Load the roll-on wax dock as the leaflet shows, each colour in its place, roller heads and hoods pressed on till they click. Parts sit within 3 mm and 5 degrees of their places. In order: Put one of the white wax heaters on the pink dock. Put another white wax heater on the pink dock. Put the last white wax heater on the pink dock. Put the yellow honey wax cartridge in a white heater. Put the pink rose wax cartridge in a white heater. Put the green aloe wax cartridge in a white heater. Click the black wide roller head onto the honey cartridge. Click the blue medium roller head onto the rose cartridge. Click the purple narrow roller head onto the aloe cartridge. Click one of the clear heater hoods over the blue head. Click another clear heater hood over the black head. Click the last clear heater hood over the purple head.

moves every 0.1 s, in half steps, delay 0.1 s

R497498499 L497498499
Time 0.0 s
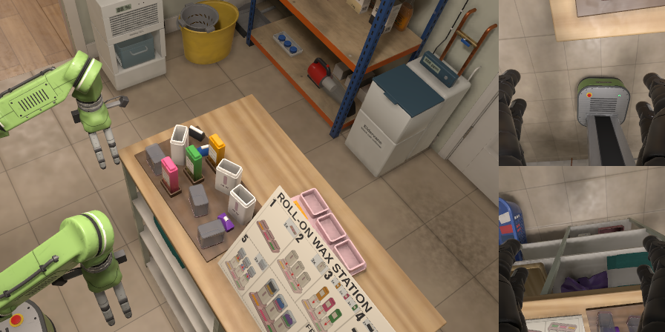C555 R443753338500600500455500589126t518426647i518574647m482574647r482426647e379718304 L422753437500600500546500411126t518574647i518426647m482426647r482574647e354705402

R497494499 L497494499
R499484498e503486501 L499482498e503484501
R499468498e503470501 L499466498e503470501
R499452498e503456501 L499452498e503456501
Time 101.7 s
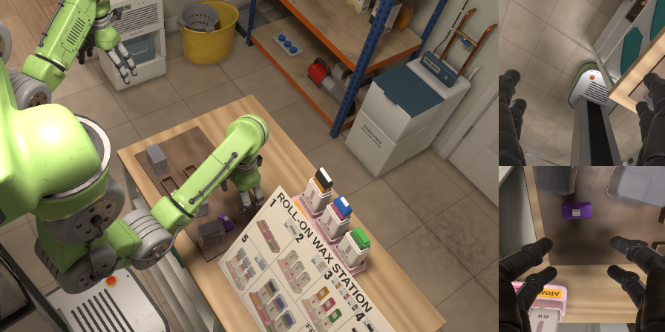C555 R514758401501600500443500582061t519462646i518538647m482538647r482462647e462720352 L420736490500600500590500457126t518574647i518426647m482426647r482574647e389699425

R485554481
R496532493
R499514498
hold
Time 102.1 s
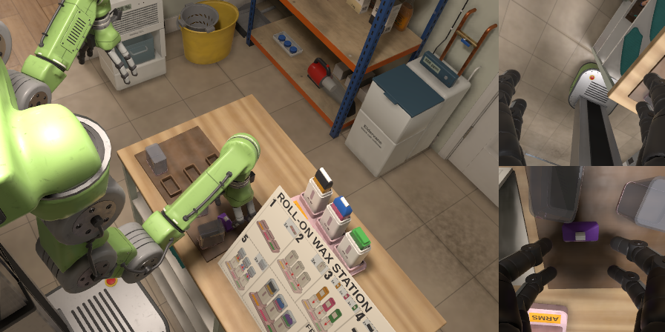C555 R511768398500600500442500581061t519462646i518538647m482538647r482462647e458726347 L420736491500600500590500457126t518574647i518426647m482426647r482574647e389699425

hold
hold
R498510497
R499526498
R501538497
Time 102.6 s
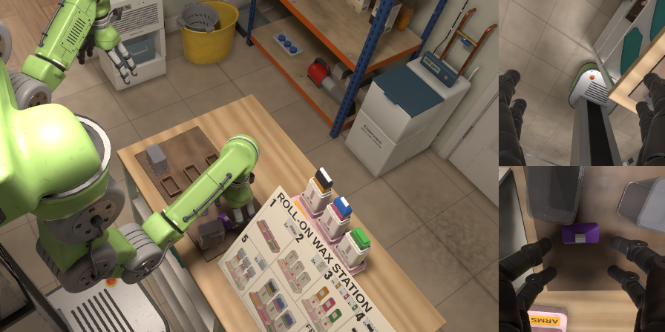C555 R511769398500600500442500581061t519462646i518538647m482538647r482462647e457727347 L420736490500600500590500457126t518574647i518426647m482426647r482574647e389699425

R499542498
R499538498
R499528498
R499514498
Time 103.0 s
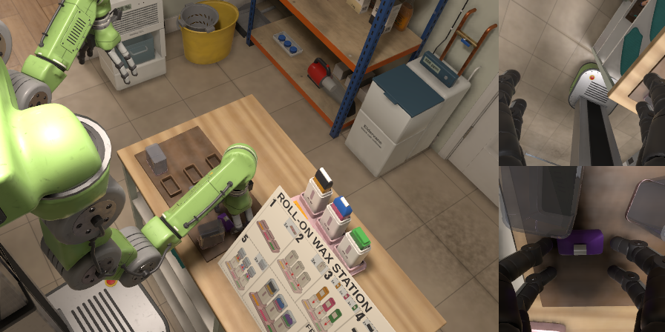C555 R511777398500600500442500581061t519462646i518538647m482538647r482462647e456729346 L420736491500600500590500457126t518574647i518426647m482426647r482574647e389699425

hold
hold
hold
Rt500503500i500497500m500497500r500503500
Rt500508500i500492500m500492500r500508500
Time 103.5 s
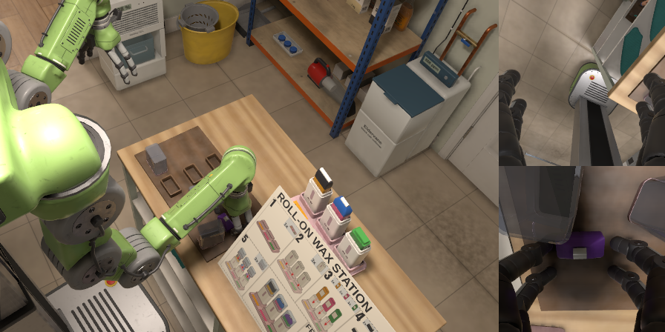C555 R511779398500600500442500581061t519462646i518538647m482538647r482462647e456729345 L420736490500600500590500457126t518574647i518426647m482426647r482574647e389699425

Rt500512500i500488500m500488500r500512500
Rt500512500i500488500m500488500r500512500
Rt500505500i500496500m500488500r500512500
Rt500506498i500490498m500493498r500508498
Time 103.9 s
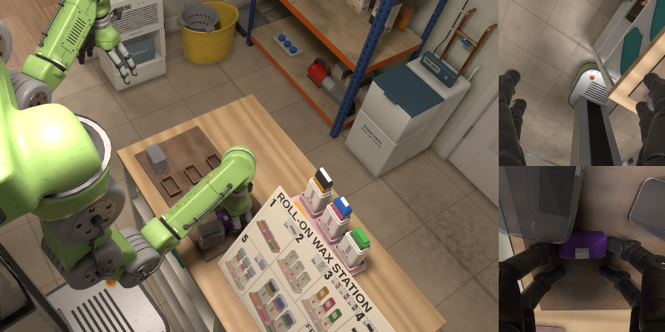C555 R511779398500600500442500581046t519470647i518532647m482526647r482473647e456729345 L420736490500600500590500457126t518574647i518426647m482426647r482574647e389699425

Rt500520493i500470489m500477490r500524490
Rt500532486i500454478m500464479r500537479
R499496498t499535484i500450474m500464478r500536478
R499480498t499538483i500448473m500476486r500524486
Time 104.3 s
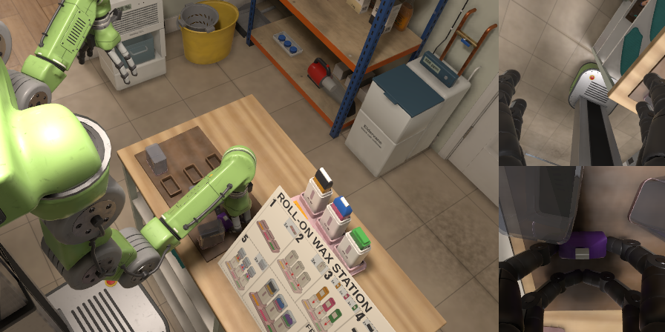C555 R511779398500600500442500581044t519471646i518531646m482505638r482495639e456729345 L420736491500600500590500457126t518574647i518426647m482426647r482574647e389699425

R499458498
R499428498i500448472
R499404498i500448473
R500388500
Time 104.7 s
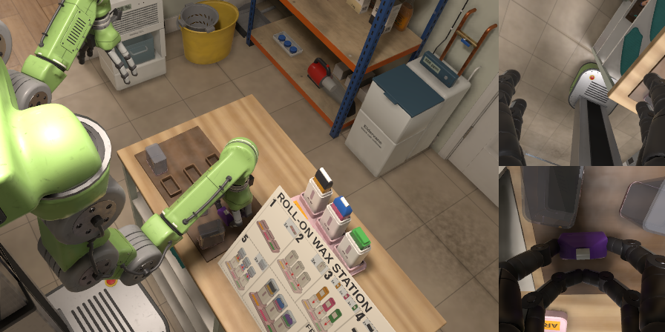C555 R511768398500600500442500581043t518472646i518531646m482505639r482495640e457728346 L420736491500600500590500457126t518574647i518426647m482426647r482574647e389699425

R500384500500500500500
R499382498503498498500
R498382497506498494500
R501392497508500490500
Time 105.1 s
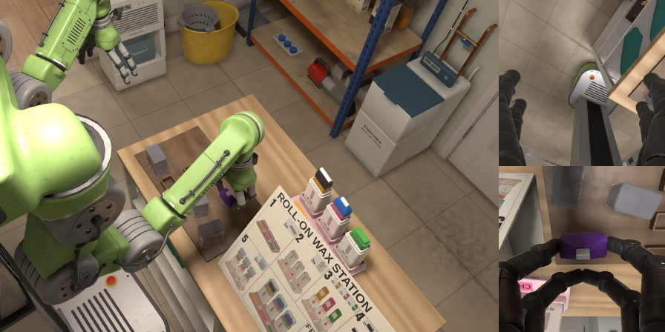C555 R511744398502600502441499581043t518472646i518531646m482505639r482495640e459714348 L420736491500600500590500457126t518574647i518426647m482426647r482574647e389699425

R509406503510502489500
R526424514509502492500
R545440525507502493500
R570456538502502499500
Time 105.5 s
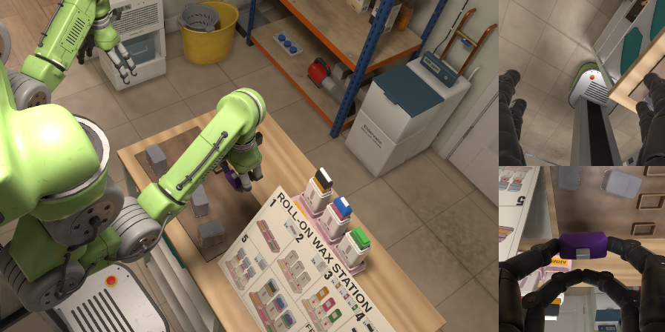C555 R515726400508599508442498582043t518472646i518531646m482505639r482495640e459702348 L420736490500600500590500457126t518574647i518426647m482426647r482574647e389699425

R589470545495504503500
R603484545491504508500e594442567 Le500502500
R611498537490504511500
R614506524492506510500t501536484i499448473r500524485
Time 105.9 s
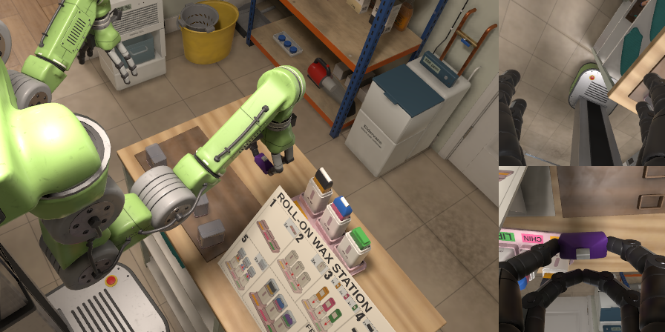C555 R533722409504600503444499583043t518472646i518531646m482505639r482495640e474692360 L420736491500600500590500457126t518574647i518426647m482426647r482574647e389700425

R614514509494506506500i499448473
R613518490498506501500i499448473
R611520475501506497500i498448473m500476485
R604520458502506496500i498448473
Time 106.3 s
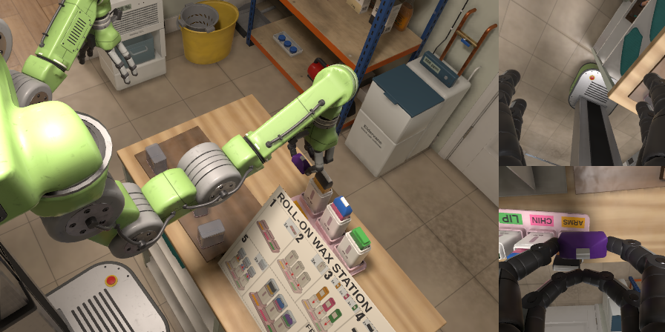C555 R557725410498600499448500585043t519472646i518531646m482505639r482495640e494685369 L420736491500600500590500457126t518574647i518426647m482426647r482574647e389700425

R600520444504506495500i498448473
R592520428502506496500i498448473
R582520417i498448473
R574522408501504497500i498448473
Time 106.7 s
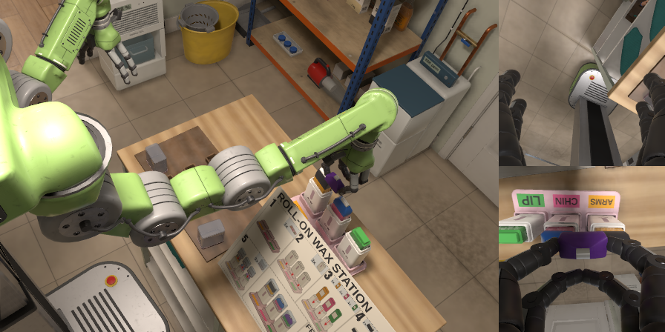C555 R577729399499600499451500587043t519472646i518531646m482505639r482495640e508683367 L420736490500600500590500457126t518574647i518426647m482426647r482574647e389700424

R565526405502504496500i498448473
R554530407501504497500i498448473
R542534418501504497500i498448473
R527534442i498448473
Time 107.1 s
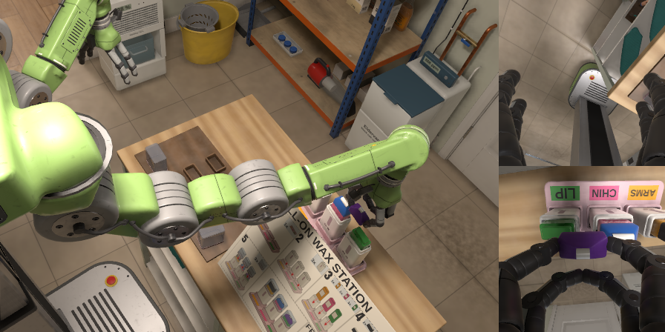C555 R590735381499600500453500588043t519472646i518531646m482505639r482495640e516681359 L420736490500600500590500457126t518574647i518426647m482426647r482574647e389700425

R512530468501502497500i498448473
R501518487i498448473
Ri498448473
Ri498448473
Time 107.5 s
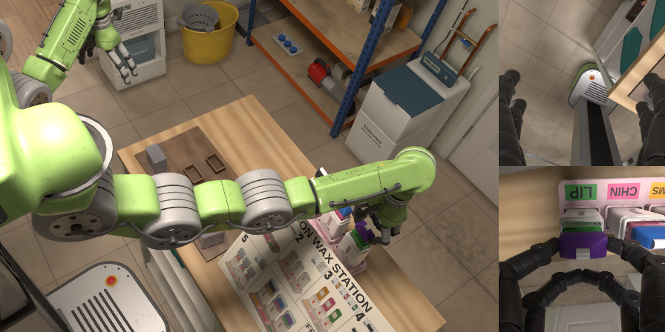C555 R593740375500600500454500589043t519472646i518531646m482505639r482495640e519682355 L420736490500600500590500457126t518574647i518426647m482426647r482574647e389700425

Ri498448473
Ri498448473
Ri498448473
Ri498448473
Ri498448473
Ri498448473
Ri498448473
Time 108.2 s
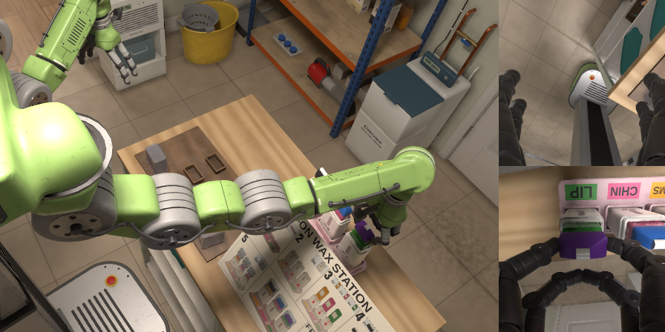C555 R593740375500600500454500589043t519472646i518531646m482505639r482495640e518682355 L420736490500600500590500457126t518574647i518426647m482426647r482574647e389700425

Ri498448473
Ri498448473
R497504499498500501500i498448473
R497512499497498502500i498448473
R497520499497498502500i499448473
R497524499498498501500i499448473
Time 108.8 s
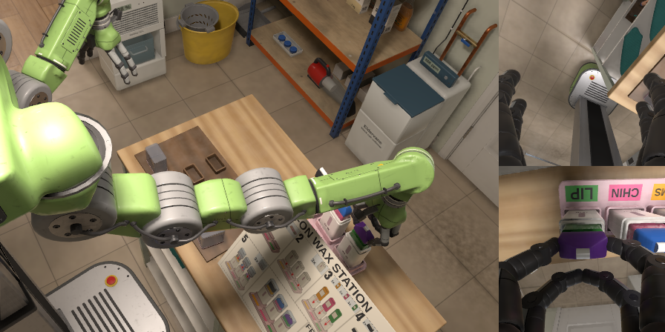C555 R593742374499600499454501589043t519472646i518531646m482505639r482495640e519682355 L420736490500600500590500457126t518574647i518426647m482426647r482574647e389700425

R496528498i499448473
R494532499i499448473
R494536499i499448473
R496532498i499448473
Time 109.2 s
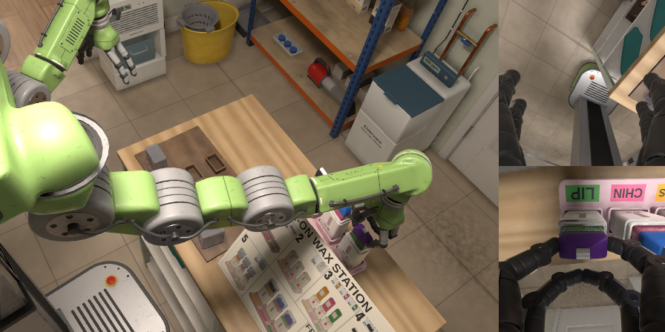C555 R593745375499600498453501588043t519472646i518531646m482505639r482495640e520681356 L419736490500600500590500457126t518574647i518426647m482426647r482574647e389700425

R496518498
R496506498
R496500498
R496500498
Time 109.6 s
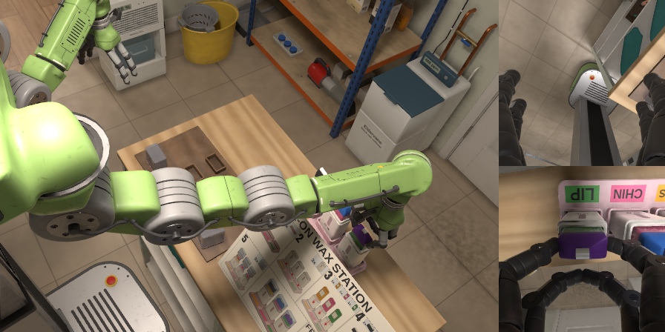C555 R593745375498600498453501588043t519472646i518531646m482505639r482495640e520681356 L420736491500600500590500457126t518574647i518426647m482426647r482574647e389700425

hold
hold
hold
Rt500520494i500471491m500487493r500513493
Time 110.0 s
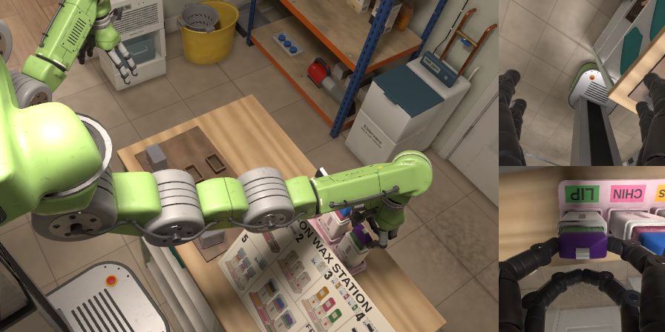C555 R593745375498600498453501588043t519472646i518531646m482505639r482495640e519682355 L420736490500600500590500457126t518574647i518426647m482426647r482574647e389700425

Rt501500500i500499500m500499500r500501500
Rt500499500i500501500m500501500r500499500
Rt500499500i500501500m500501500r500499500
Rt500499500i500501500m500501500r500499500
Rt500498500i500501500m500502500r500498500
Rt499492500i500507500m500516503r500485503
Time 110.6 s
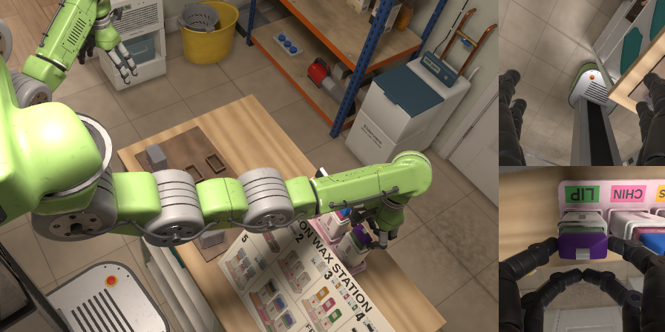C555 R593745374498600498453501588049t519469646i518534646m482508640r482493641e519682355 L420736490500600500590500457126t518574647i518426647m482426647r482574647e389700425

Rt499492500i500508500m500522505r500477505
Rt499495500i500505500m500522505r500478505
Rt500501500i500499500m500515503r500485503
R497488499t500503500i500497500r500492501
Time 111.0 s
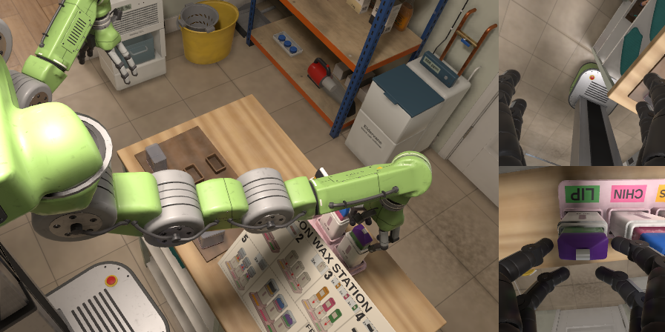C555 R593745374498600498453501588063t518462646i518540646m482526645r482474645e519682355 L420736490500600500590500457126t518574647i518426647m482426647r482574647e389700425

R497472499i500495500
R497454499m500502500r500497500
R496444501
R490442511i500499500m500499500r500501500
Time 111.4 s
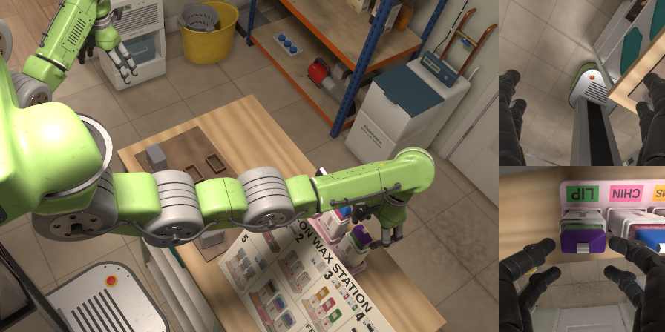C555 R593741374499600498453501588056t518465646i518536646m482534646r482466646e519681355 L420736490500600500590500457126t518574647i518426647m482426647r482574647e389700425

R484448530t500506499i500491499m500491499r500510499
R471458555t500502500i500498500m500499500r500501500
R460468581t500507499i500489498m500490498r500510498
R450478595500502500500t500498501i500503501m500504501r500496501
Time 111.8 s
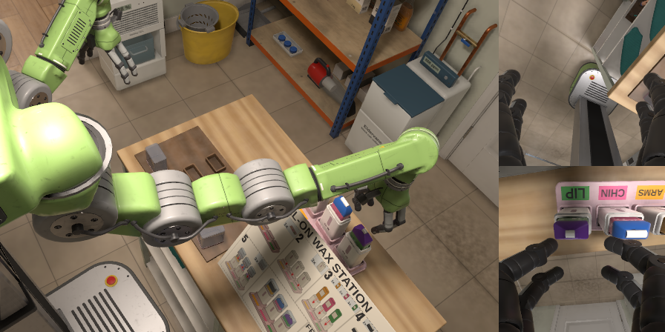C555 R591730380499600498453501588047t518468646i518531646m482529646r482471646e518678358 L420736490500600500590500457126t518574647i518426647m482426647r482574647e389700425

R444488601t500498501
R439498600501502502500r500494501
R435506595501502502500t500499500
R432510590
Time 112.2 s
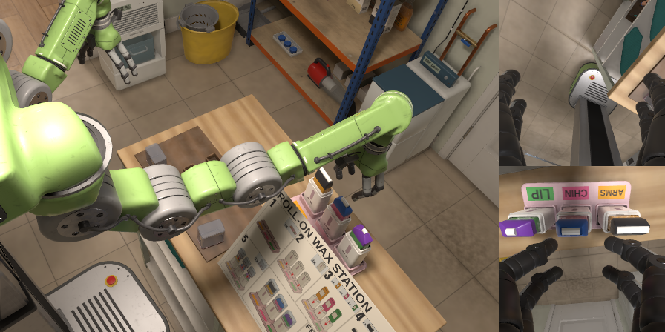C555 R580728401499600498454501589050t518467647i518533647m482532647r482468647e512679368 L420736491500600500590500457126t518574647i518426647m482426647r482574647e389700425

R423516584
R416518576502502499500
R409520565
R400524549500502500500
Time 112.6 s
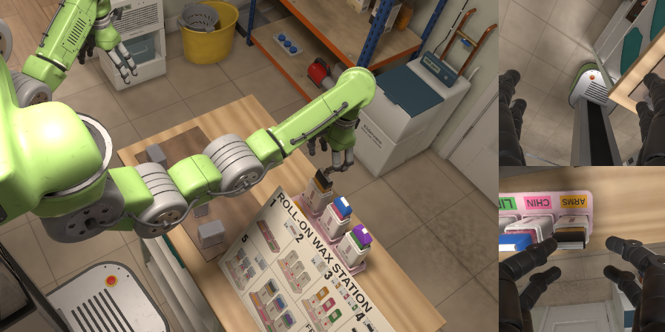C555 R565731418499600499455501590051t518467647i518533647m482533647r482467647e503685376 L420736490500600500590500457126t518574647i518426647m482426647r482574647e389700425

R393526530501502502500
R390526507501502502500
R391524483501502502500
R395524461500502500500
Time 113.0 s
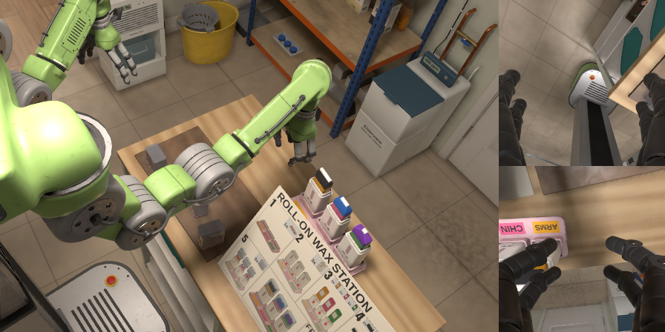C555 R544736426500600499457501590051t518467647i518533647m482533647r482467647e489696376 L420736491500600500590500457126t518574647i518426647m482426647r482574647e389700425

R402522445
R407522434499502503500
R413522426
R420526418499502503500
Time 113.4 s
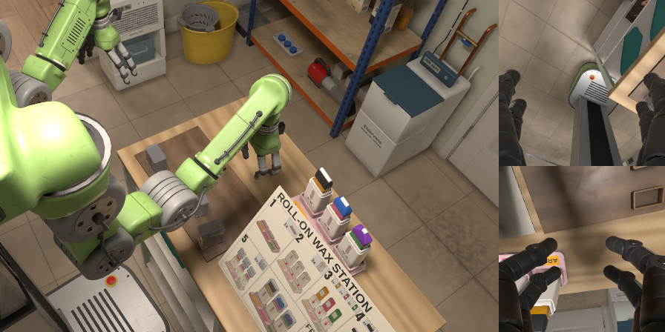C555 R523740416501600500458500591051t518467647i518533647m482533647r482467647e473705363 L420736490500600500590500457126t518574647i518426647m482426647r482574647e389700425

R425528415
R430532412498502501500
R434536410
R440544415498502501500
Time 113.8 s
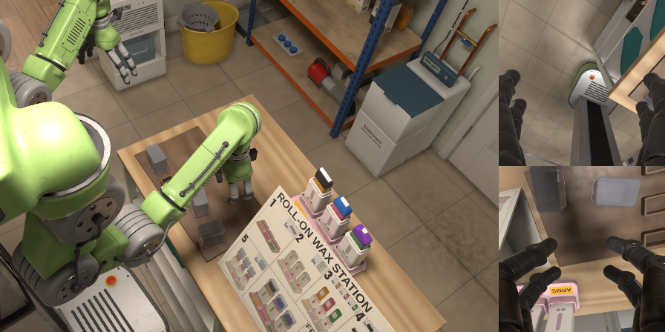C555 R507746399501600501459499591051t518467647i518533647m482533647r482467647e457712347 L420736490500600500590500457126t518574647i518426647m482426647r482574647e389700425

R451550425
R465550444
R481544467
R491530487
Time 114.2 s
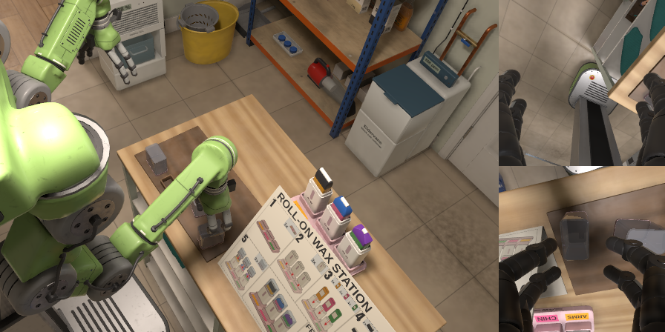C555 R497755384501600501460499592051t518467647i518533647m482533647r482467647e444719334 L420736490500600500590500457126t518574647i518426647m482426647r482574647e389700425

R497514495498500501500
hold
hold
hold
